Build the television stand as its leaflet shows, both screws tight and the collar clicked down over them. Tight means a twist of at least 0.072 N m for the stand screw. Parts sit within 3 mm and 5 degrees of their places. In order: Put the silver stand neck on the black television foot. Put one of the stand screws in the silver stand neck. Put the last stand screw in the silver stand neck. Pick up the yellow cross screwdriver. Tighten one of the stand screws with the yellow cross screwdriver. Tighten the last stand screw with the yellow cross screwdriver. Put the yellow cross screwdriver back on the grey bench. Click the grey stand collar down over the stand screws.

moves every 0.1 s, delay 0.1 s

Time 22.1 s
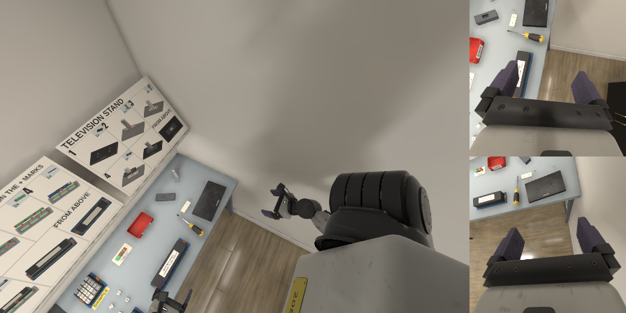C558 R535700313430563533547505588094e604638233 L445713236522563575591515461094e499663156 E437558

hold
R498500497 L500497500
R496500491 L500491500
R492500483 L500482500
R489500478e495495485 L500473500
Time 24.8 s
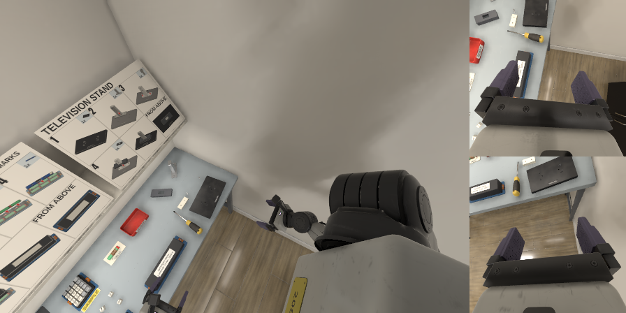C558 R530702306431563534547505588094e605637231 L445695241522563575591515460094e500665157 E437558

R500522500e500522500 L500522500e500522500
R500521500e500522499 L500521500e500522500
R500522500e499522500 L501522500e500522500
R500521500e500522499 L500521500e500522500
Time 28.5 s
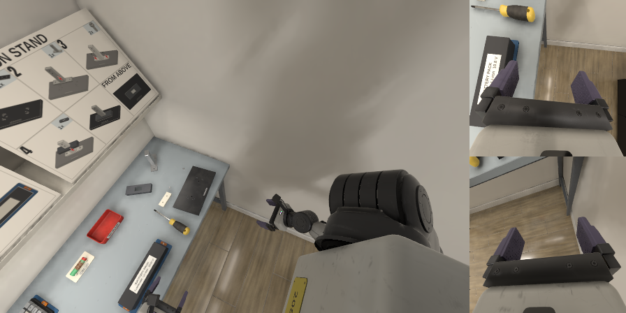C558 R534704304432563537551505586094e609638227 L446697243525563574589515457094e496667158 E437558

B501488437
B502487430
B503486425
B504486420
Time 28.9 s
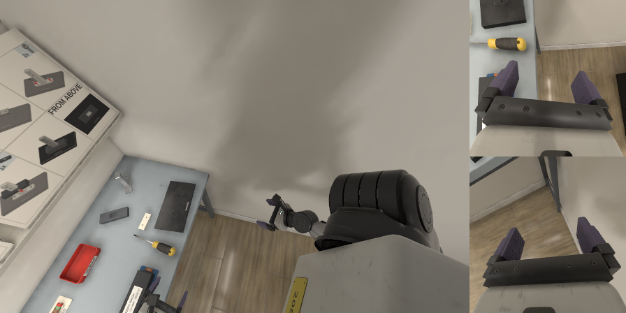C558 R536698303433563538552505585094e609632224 L447691243527563573588515455094e495661158 E437558

B505485417
B506484414
B508484413
B509485413
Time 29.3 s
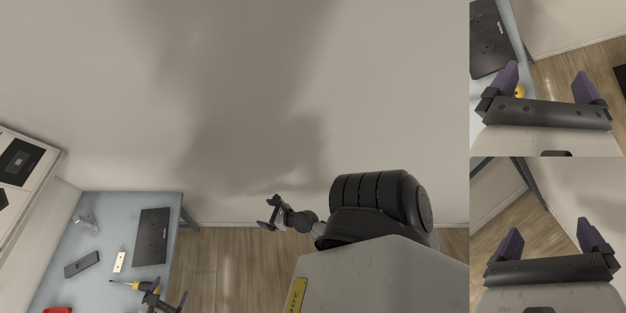C558 R538700308432563538552505585094e611634230 L449693248527563573588515455094e497663163 E437558

B509486414
B509487416
B510488419
B510489422
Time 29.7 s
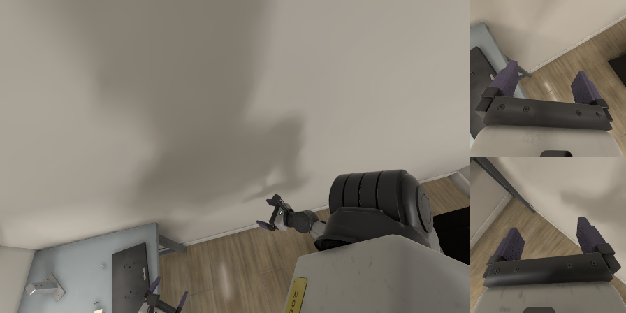C557 R537696305433563538552505585094e610630226 L449689245527563573588515455094e496659160 E437558

B510491427
B509492433
B508493440
B508495447
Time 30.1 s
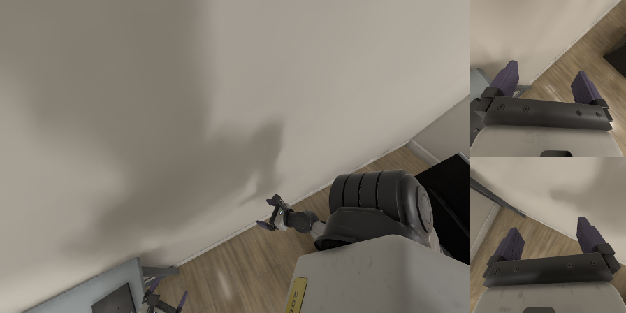C560 R534704299432563537552505586094e608638221 L445697239526563573588515456094e495667153 E437558

B507496455
B505497464
B504498473
B503499482
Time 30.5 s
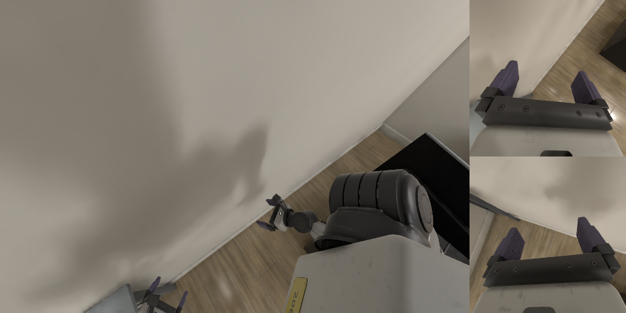C558 R529702302432563536550505587094e604636226 L442695239525563574589515457094e494665154 E437558

B501499491
hold
hold
hold
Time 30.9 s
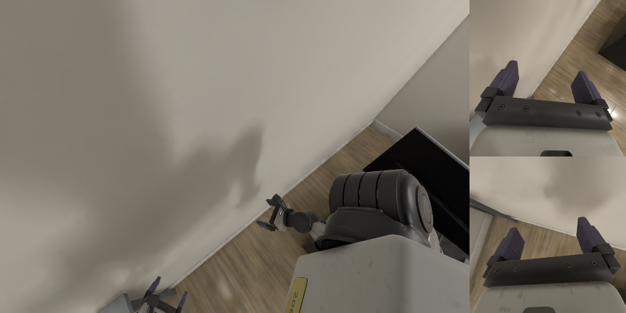C558 R532700304431563534547505588094e609634230 L447693239523563575590515460094e501663155 E437558

L499500500
hold
hold
hold
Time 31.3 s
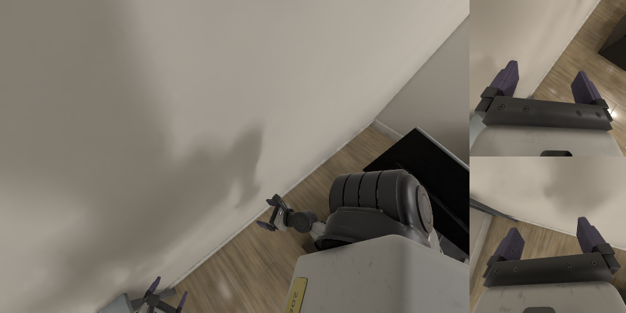C558 R532700304431563534547505588094e609634230 L447693239523563575590515460094e501663155 E437558

hold
E509500
E529499
E558499
E588498
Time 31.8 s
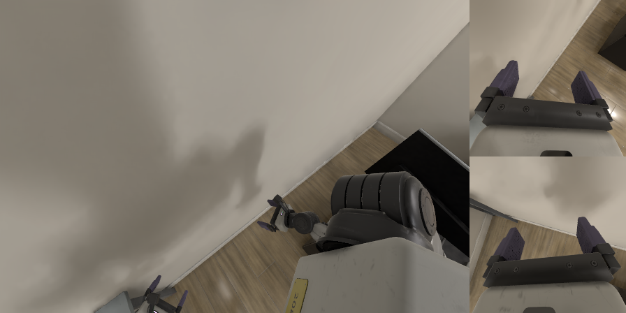C558 R533700303431563535549505587094e609634229 L447693240524563574590515459094e500663155 E441558

E617498
E641497
E659497
E670497
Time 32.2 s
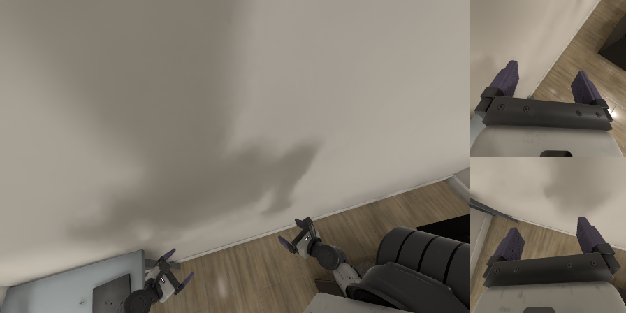C558 R554699286448563557576505565094e600634189 L451692256548563561570515430094e472662158 E468557

E673497
E669497
E658497
E641497
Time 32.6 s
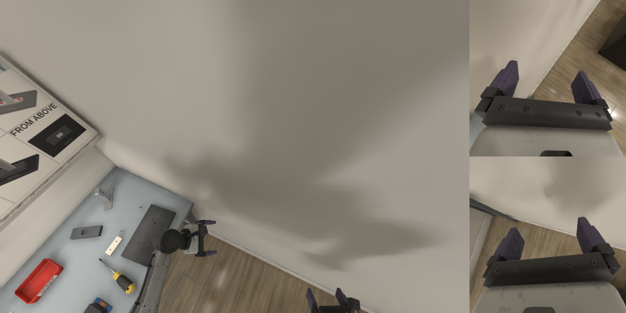C556 R578698240496563577600505501094e552632137 L480691283576563516509515402094e433660195 E504557

E616498
E587498
E554499
hold
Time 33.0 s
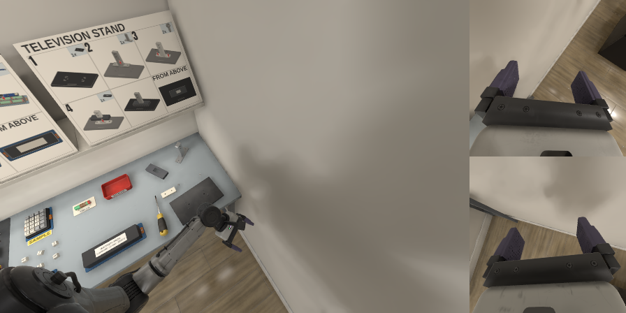C556 R569702200539563567584505446094e490636128 L511695290573563472453515413094e423665242 E536556

hold
hold
hold
hold
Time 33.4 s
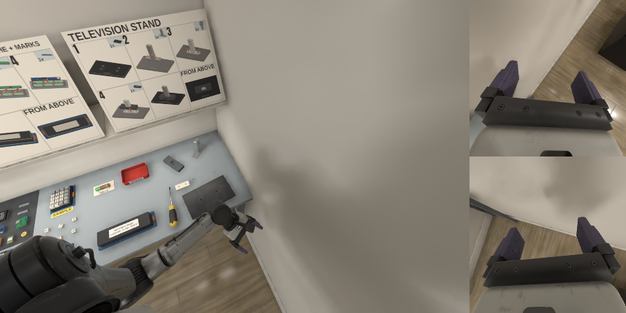C556 R562700186548563560576505435094e474634126 L517693283568563462441515420094e423663248 E540556

hold
L497500505500498502500
L492500512499494504500
L485499524498489508500
L479499533498485510460
L474499543498482512460
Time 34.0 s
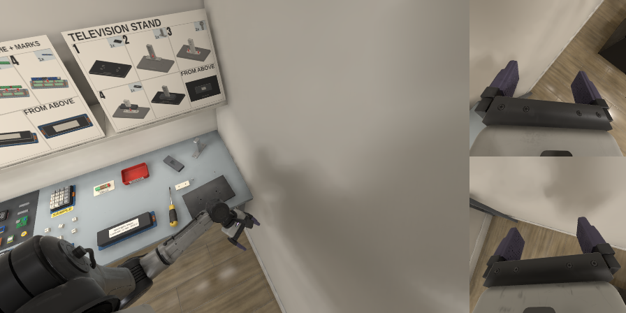C556 R562700186548563560575505435094e474634126 L513693289567567468449509414094e422662250 E540556

L470499548497479513460
L469498551497478512500
L469498551498478511463
L469499551499479510500
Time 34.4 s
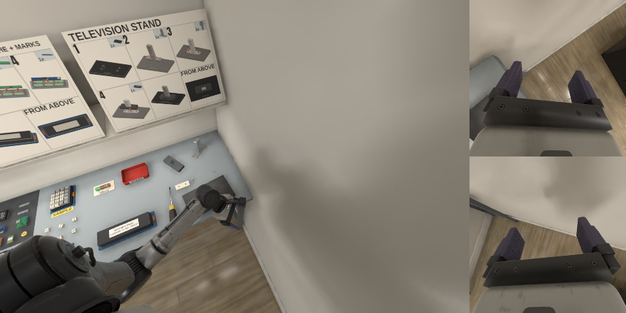C556 R562700186548563560576505435094e474634126 L501692309561577484475499403074e420662255 E540556

L468498551499479509500
L467498551500479507500
L468498551501478506500
L468498551501478505500
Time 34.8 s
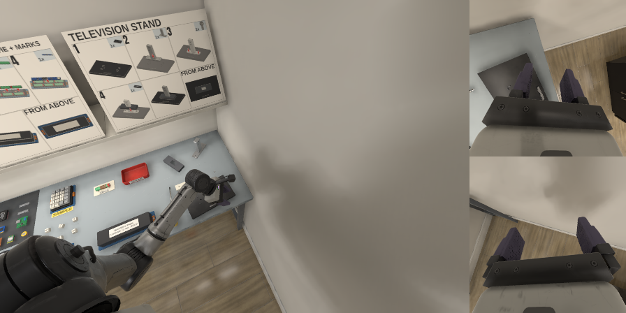C556 R562700186548563560576505435094e474634126 L488691330555584500505497400050e420661262 E540556

L469497551501479504500
L468497551501479503500
L468497551502478502500e502495521
L468497551502477501500e502495521
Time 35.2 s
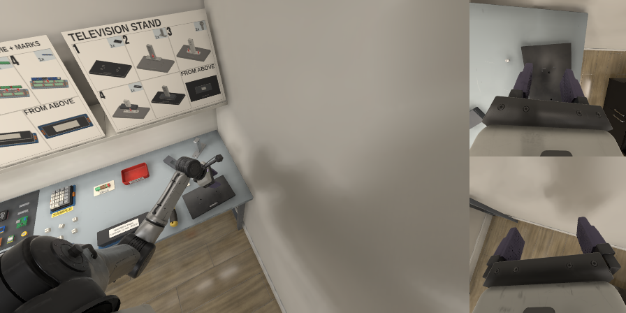C556 R562700186548563560576505435094e474634126 L475690351548586517536498407050e421659270 E540556

L468497551503477501500
L468497551503477500500
L468497551504477499500
L468496551505476497500
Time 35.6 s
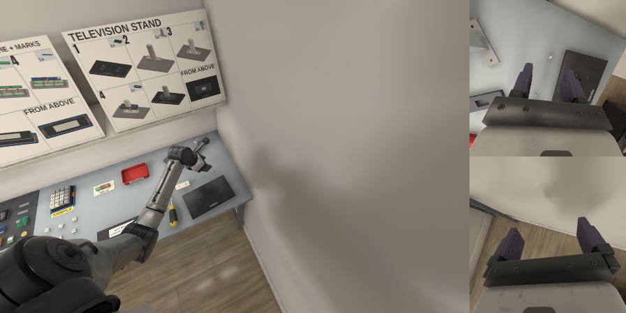C556 R562700186548563560575505435094e474634126 L463689369540586532560501420050e423658276 E540556

L468496550506476496500e508492523
L471497546506477495500e507491522
L475497539505480496500
L482497528504485497500
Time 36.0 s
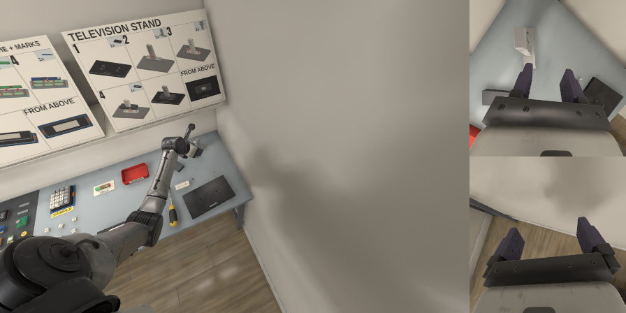C556 R562700186548563560575505435094e474634126 L449688392530580551585501448050e428653288 E540556

L489498518503490497500
L495500508
L499500502501498500500
hold
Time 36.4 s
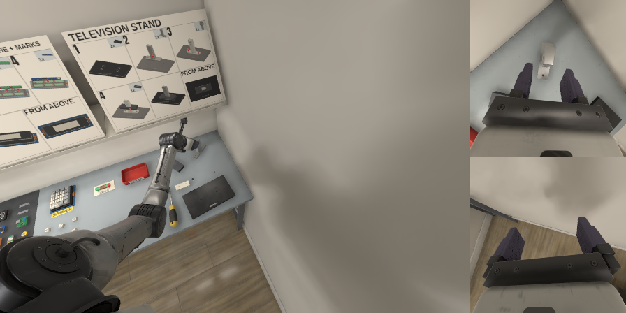C556 R562700186548563560575505435094e474634126 L445687398527578557591499458050e429652290 E540556

hold
L501504502
L502507505500501500500
L505512510
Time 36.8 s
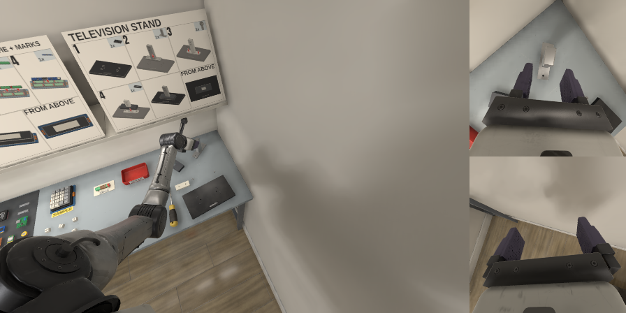C556 R562700186548563560575505435094e474634126 L445688398526578557591500459050e429652290 E540556

L507516513501502500500
L508521515
L508522516
L507520515
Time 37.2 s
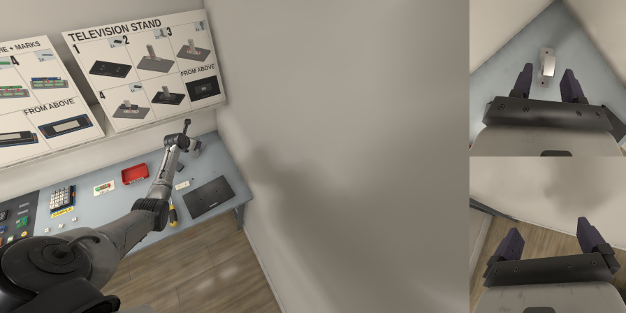C556 R562700186548563560575505435094e474634126 L448695404527577557590500457050e433648298 E540556

L506515512
L504511508
L502507504
hold
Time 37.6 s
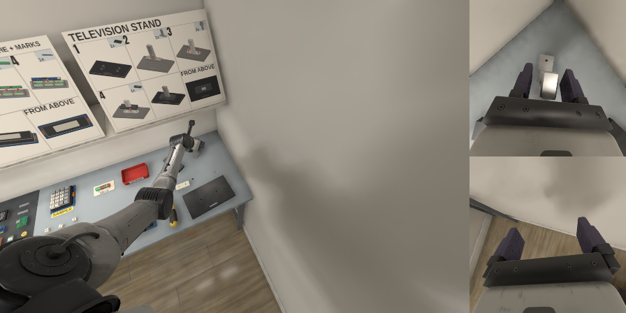C556 R562700186548563560575505435094e474634126 L450701409527577557590500457050e435644303 E540556

hold
L500500500
L500500500500500500460
L500500501500500500460
L500500500500500500460
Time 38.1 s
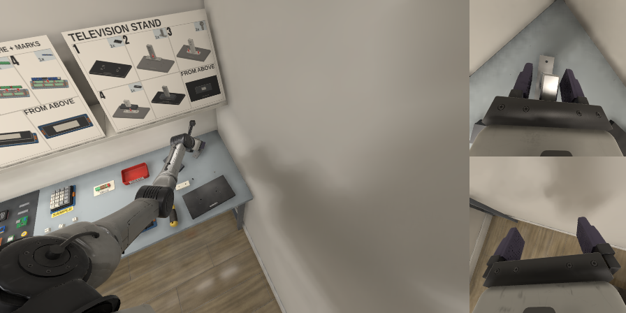C556 R562700186548563560575505435094e474634126 L451702409527577557590500457050e435644304 E540556

hold
L500500500500500500460
L500500500500500500464
hold
